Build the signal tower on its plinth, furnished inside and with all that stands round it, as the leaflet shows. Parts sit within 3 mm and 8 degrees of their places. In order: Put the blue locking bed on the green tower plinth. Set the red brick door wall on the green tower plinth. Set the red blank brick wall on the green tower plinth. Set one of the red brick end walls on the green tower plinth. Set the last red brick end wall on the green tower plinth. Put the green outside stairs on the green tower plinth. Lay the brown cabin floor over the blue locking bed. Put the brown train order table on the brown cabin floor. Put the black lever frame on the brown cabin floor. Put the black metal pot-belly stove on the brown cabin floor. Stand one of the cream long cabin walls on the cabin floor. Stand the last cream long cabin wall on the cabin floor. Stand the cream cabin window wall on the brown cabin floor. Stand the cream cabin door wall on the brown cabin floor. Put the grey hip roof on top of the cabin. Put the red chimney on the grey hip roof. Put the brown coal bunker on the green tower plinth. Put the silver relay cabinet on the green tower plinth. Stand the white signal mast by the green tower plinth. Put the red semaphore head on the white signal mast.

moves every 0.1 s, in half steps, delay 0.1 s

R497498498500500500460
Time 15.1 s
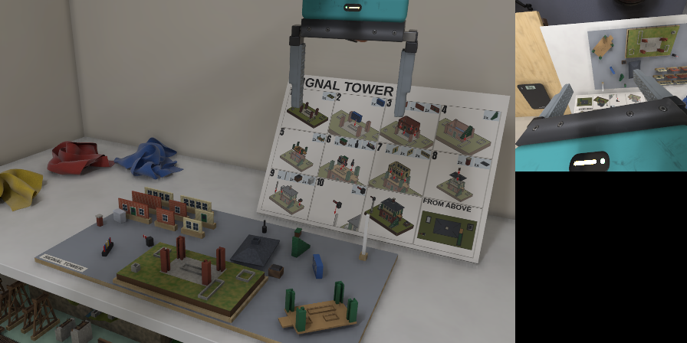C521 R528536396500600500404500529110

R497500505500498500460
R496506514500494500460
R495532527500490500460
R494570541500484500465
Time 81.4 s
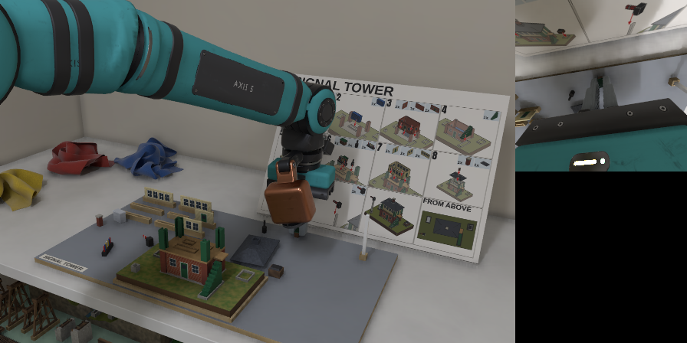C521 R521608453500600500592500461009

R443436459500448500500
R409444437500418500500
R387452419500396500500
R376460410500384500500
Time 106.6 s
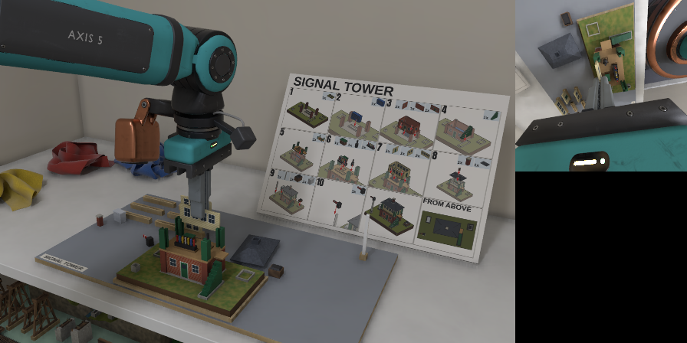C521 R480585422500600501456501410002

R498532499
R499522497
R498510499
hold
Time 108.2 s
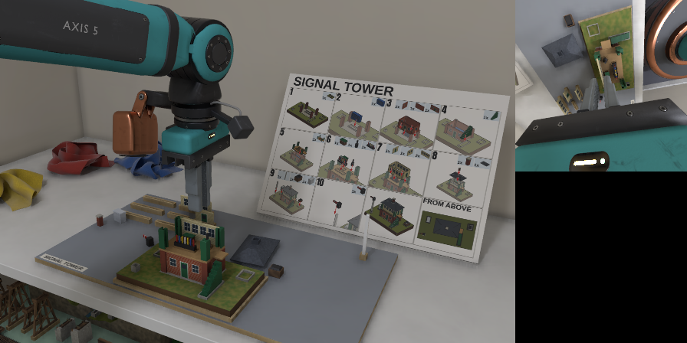C521 R480579422500600501456501410012

R493482531
R490492564
R485498600
R480498628
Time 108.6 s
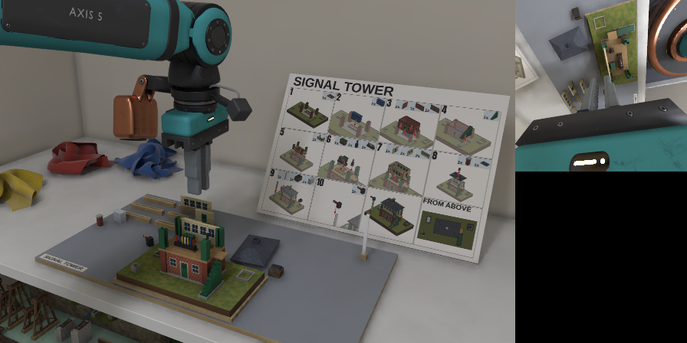C521 R479576429500600501455501410012

R479500641
R477498645500500500500
R477498645
R478500636
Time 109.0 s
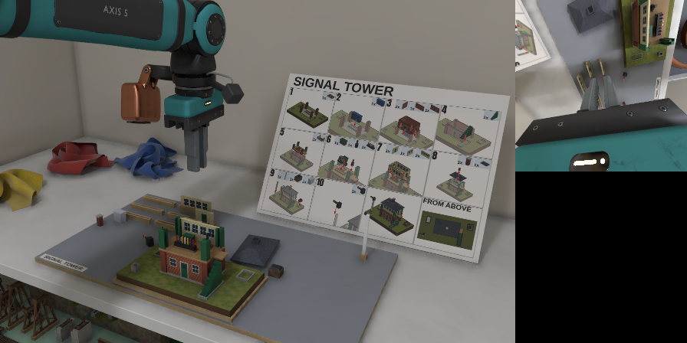C521 R475577455500600500455500411012

R482506620
R486530587
R491566550
R495598520
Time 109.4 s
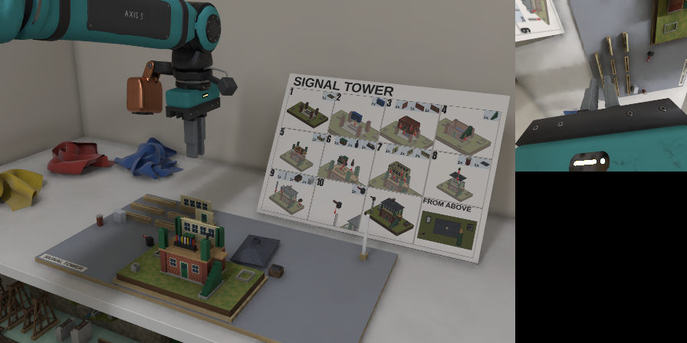C521 R473580475500600500455500410012

R498614503
R498608499500500500500
R499584497
R499552497
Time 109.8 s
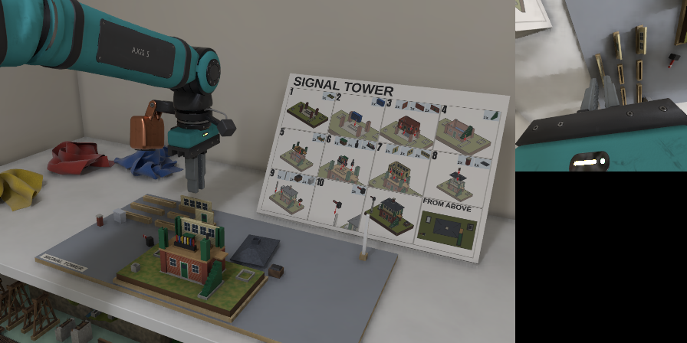C521 R472599476500600500455500410012

R499522497
hold
hold
hold
R498498499500500500488
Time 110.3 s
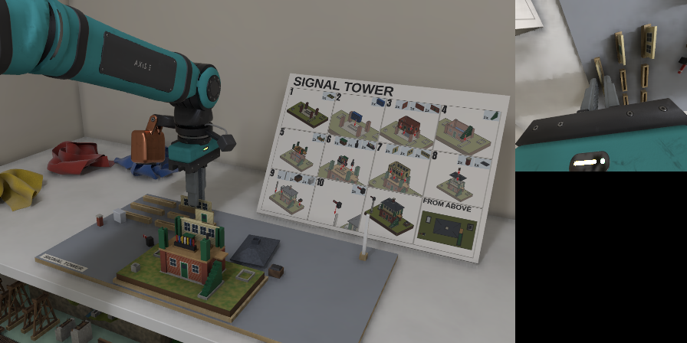C521 R472604476500600500455500410012

hold
hold
R500496500
R500492500
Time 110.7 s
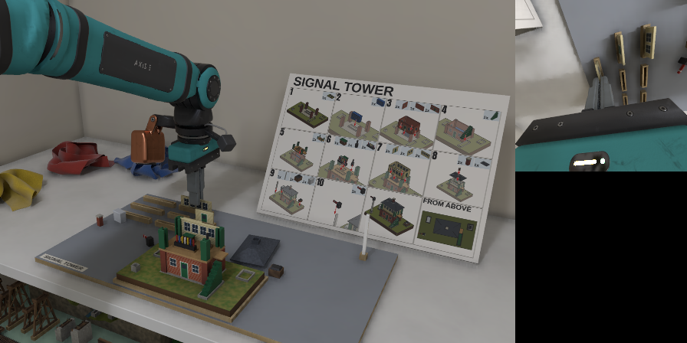C521 R472604476500600500455500410002

R500486500
R500470500
R499452497
R502436478
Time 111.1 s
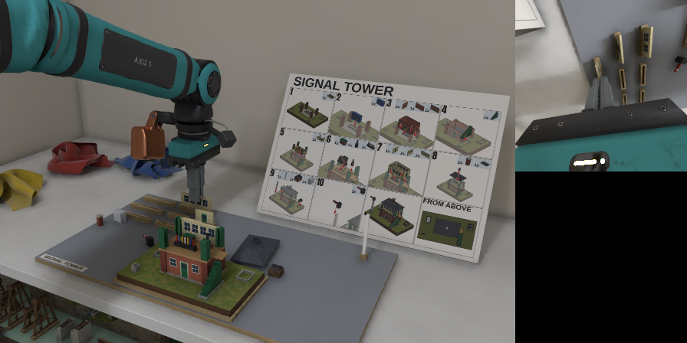C521 R472602476500600499455499410002

R500428444502500501500
R501430408502500504500
R503442377
R505452359502500504500
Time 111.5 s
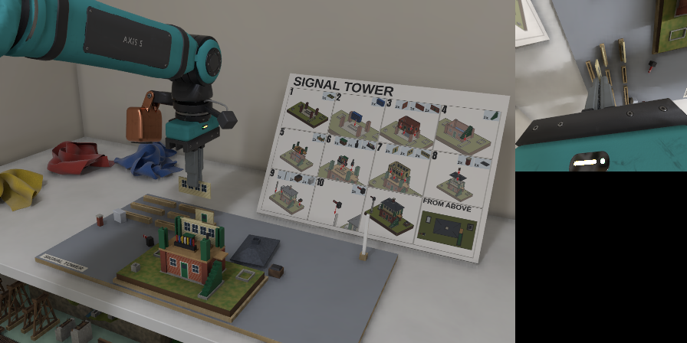C521 R473590465499600501456500410002

R504458351
R504458349500500504500
R504458349500500504500
R505460354500500504500
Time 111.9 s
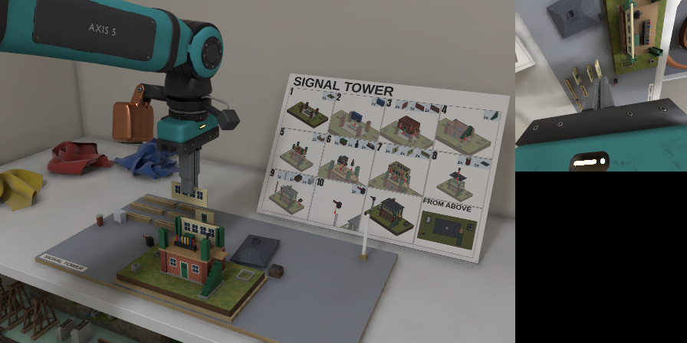C521 R474582439496600503456501410002

R504464360500500504500
R503480385
R501502419499500502500
R500516456
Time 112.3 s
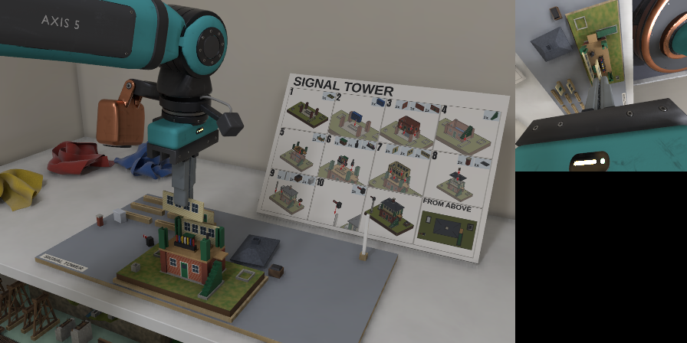C521 R475577416494600504456500410002

R500514481
hold
hold
hold
hold
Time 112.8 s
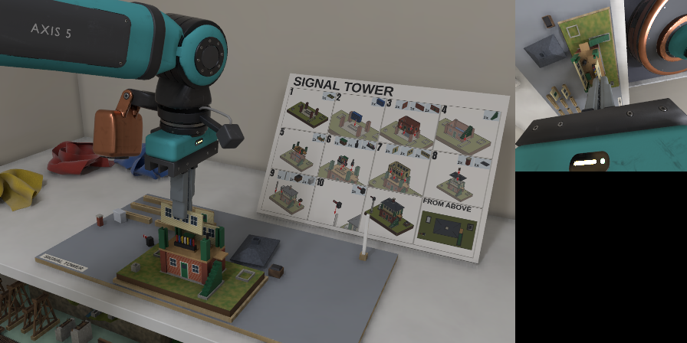C521 R475580412494600503456500410002

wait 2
R501502498502500501500
R501506498503500499500
R501510498
R501510498
R501510498
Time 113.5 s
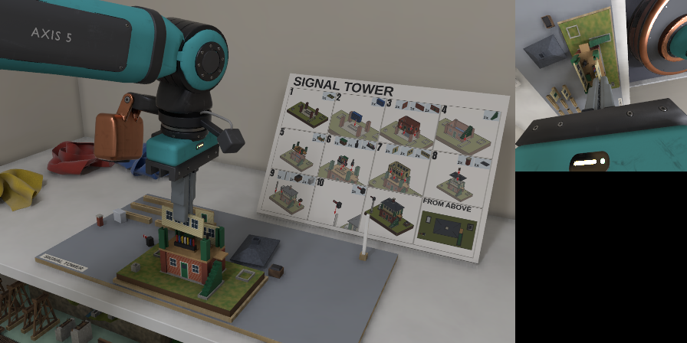C521 R475581412494600504456501410002

R501508498
R498508499497500493500
R497512498494502487500
R497518498
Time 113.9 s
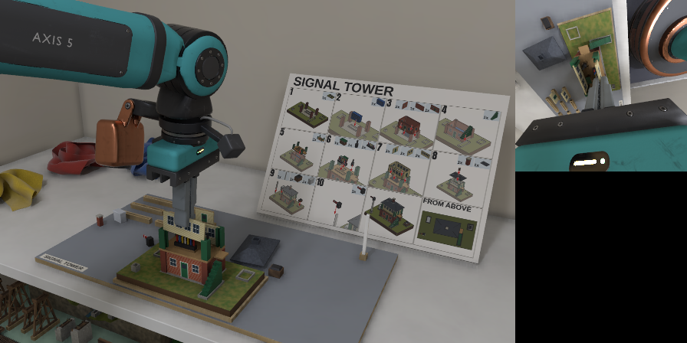C521 R475583412496600503456501410002

R499526497
R502530497499502497500
R502530497
R499520497
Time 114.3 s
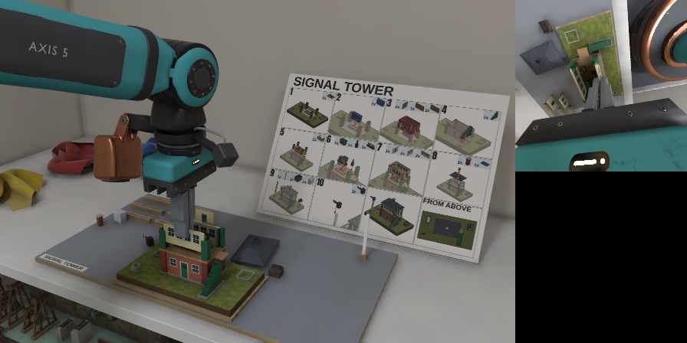C521 R475588412500600501455501411002

hold
R498500499
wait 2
R498498499502500501515
R498498499502500501510
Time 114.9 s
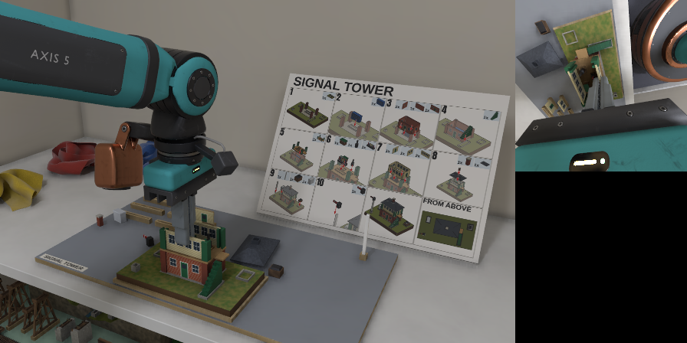C521 R476590412501600501454501411002

hold
hold
R499490497
R499476497
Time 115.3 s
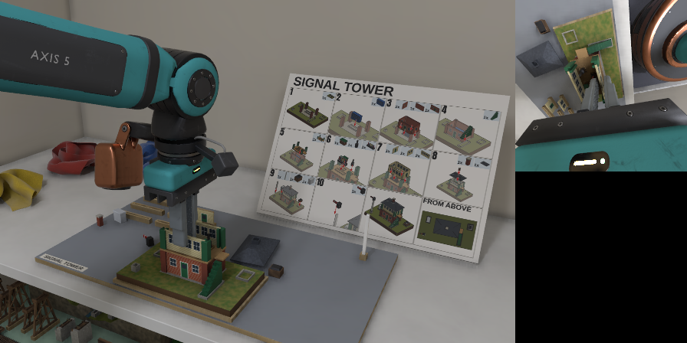C521 R475590412500600501454501411012

R498456499
R498438499
R498434499
R499444497
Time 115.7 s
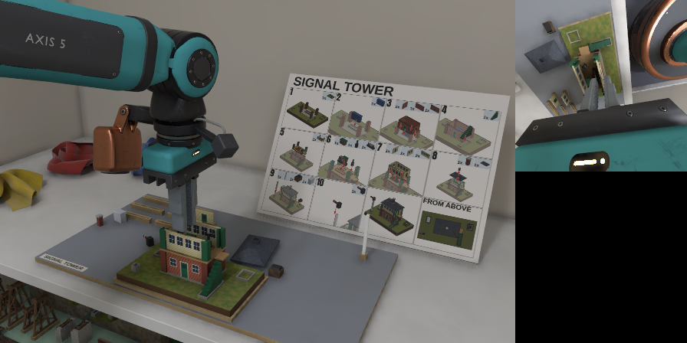C521 R475582412500600501454501411012

R498464503500510500500
R498480511500528500500
R497492524498554499500
R496496537498582499500
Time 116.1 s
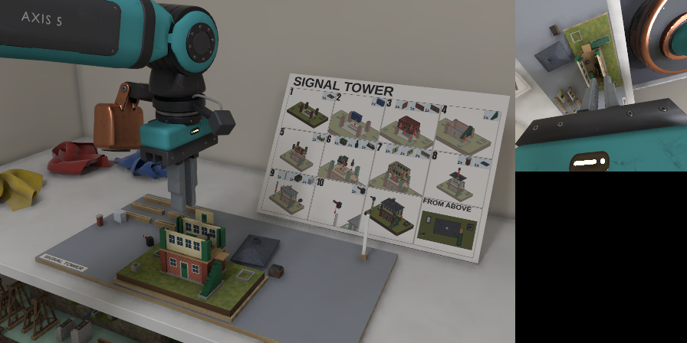C521 R475576413500600501446501416012

R495498548500604500500
R495500551500616500500
R495498551502620501500
R496498554500622500500
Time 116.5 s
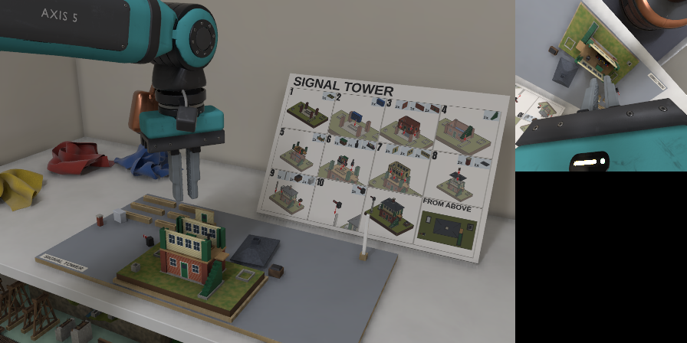C521 R475576422501600500406501465012

R496498554500622500500
R495498555501622498500
R493498554501622498500
R494498553501622498500
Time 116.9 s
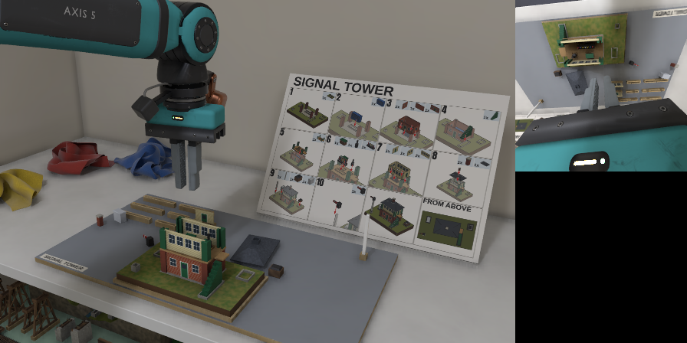C521 R474577432500600499408501539012

R496498554502620501500
R496498554502620501500
R496496554501622498500
R493498554501622498500
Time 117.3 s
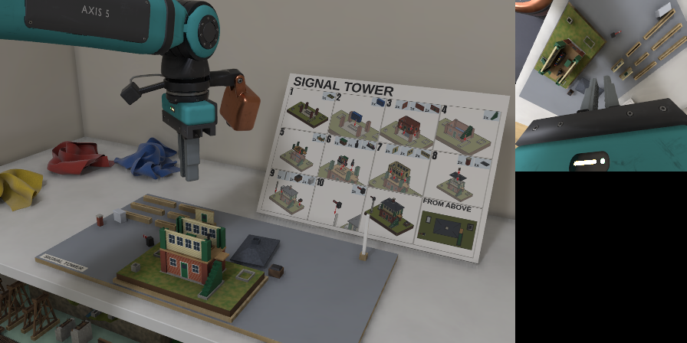C521 R474576442500600500460500592012

R494498553501616498500
R496502546500606500500
R497524536500582500500
R497564521500552500500
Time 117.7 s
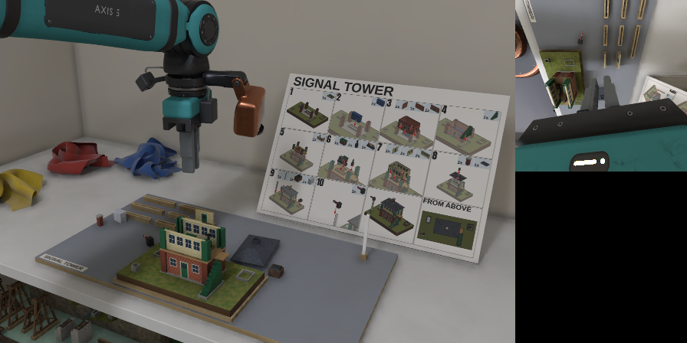C521 R473578452500600500534500594012

R498602511500524500500
R499620502
R498612499
R498586499
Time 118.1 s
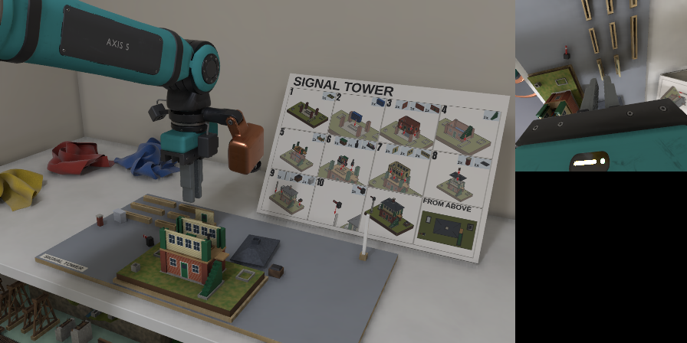C521 R473595453500600499544501590012

R497552498
R499522497
R499506497
hold
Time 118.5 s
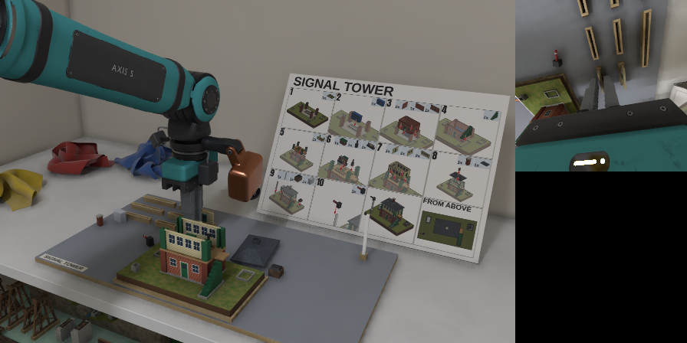C521 R473604453500600499544501590012

R498498499
hold
R498496499500502500488
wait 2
R498498499
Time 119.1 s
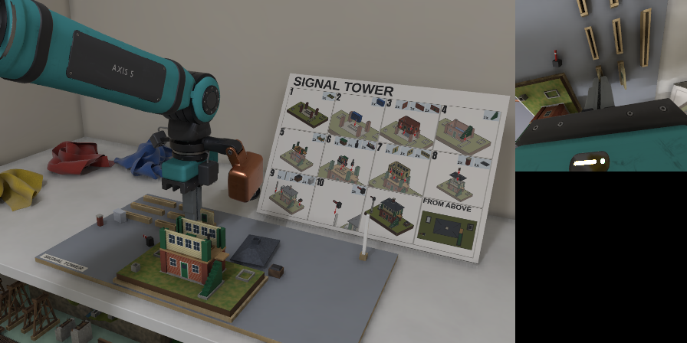C521 R473604453500600499544501590002

R498494499
R498486499
R499472497
R499458497500498500500
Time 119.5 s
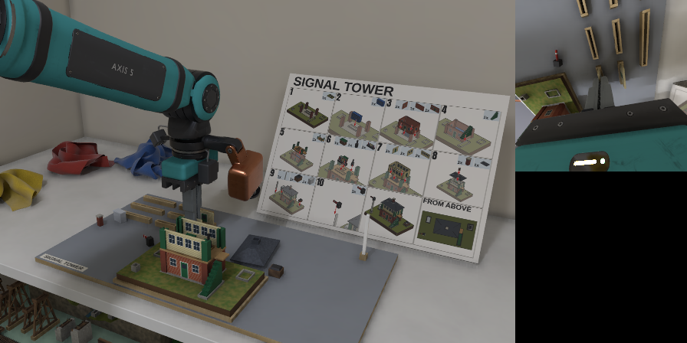C521 R473603453500600499545501590002

R497442489501486498500
R495430474499464497500
R494426452500438496500
R492436435500414493500
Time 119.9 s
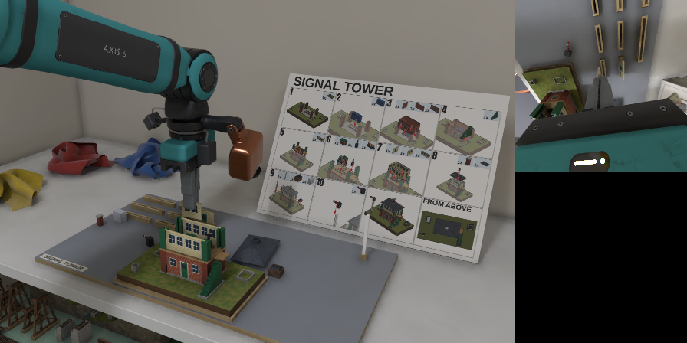C521 R473593450501600499532500595002

R492446423501398491500
R490454419501390491500
R490454419501390491500
R489454421503390490500
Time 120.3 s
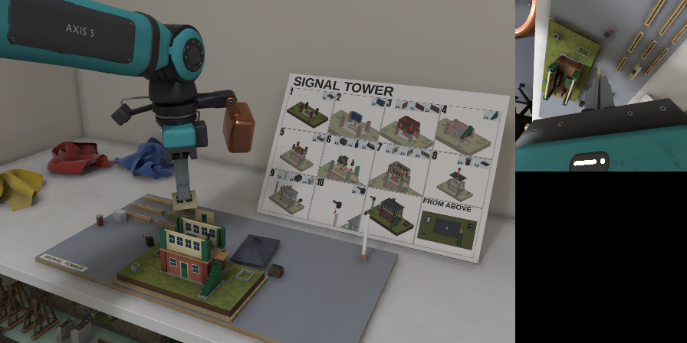C521 R471584437506600502470500596002

R488458426505396491500
R489466433506404494500
R490486446505424496500
R494508464503450499500
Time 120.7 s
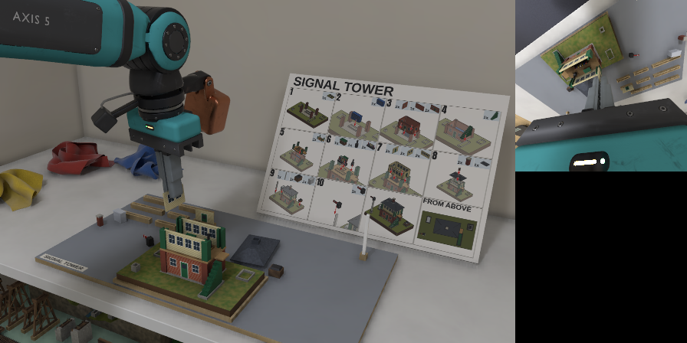C521 R470577424507599509420500560002

R495520481500474500500
R500516493500490500500
R499506497
hold
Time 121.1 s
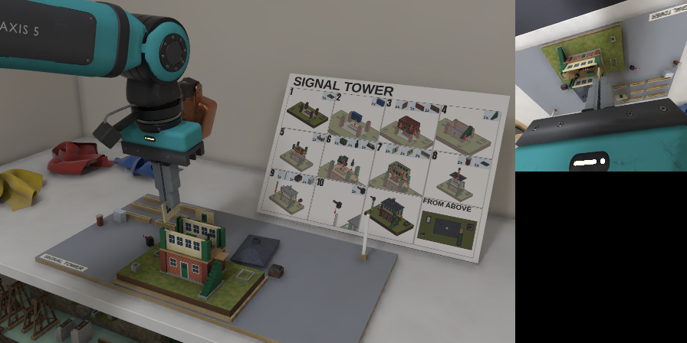C521 R469580421506599511411500545002

hold
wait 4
R498502499
R500506500
R500510500
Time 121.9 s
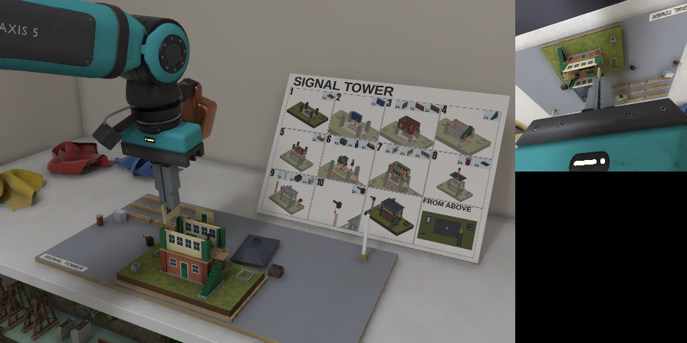C521 R469580421506599511411500545002

R499510497
R498510496
R498508496498500499500
R500508500488500505500
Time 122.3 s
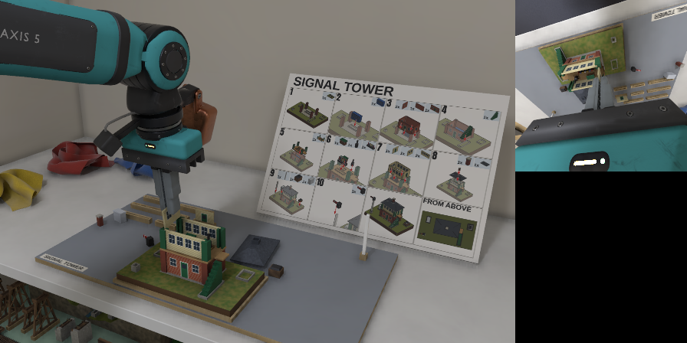C521 R469582421506599511411500545002

R501512503478500510500
R501520503478500510500
R497526501487500506500
R497528498
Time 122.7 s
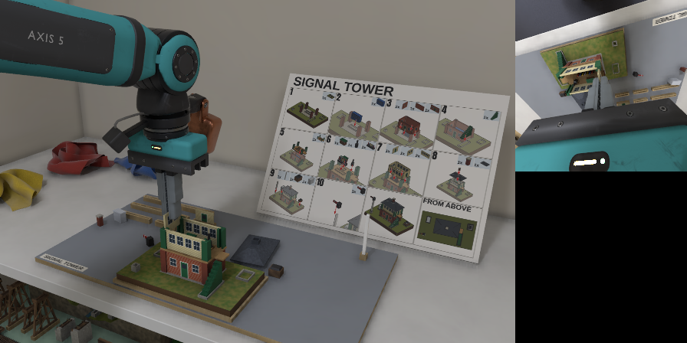C521 R469585422501600500411501545002

R495528497
R497520498
hold
hold
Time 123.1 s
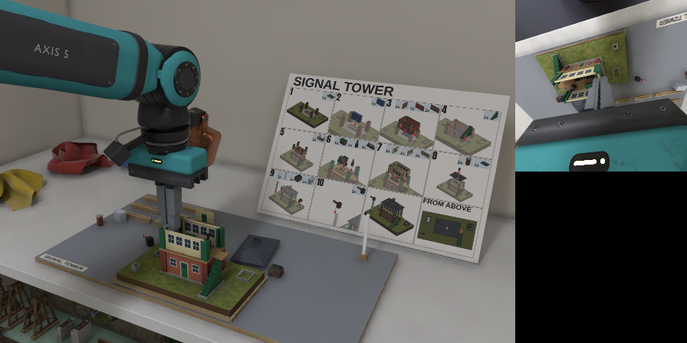C521 R469590422501600499411501545002

hold
R499498497500498500514
R499498497500498500510
hold
hold
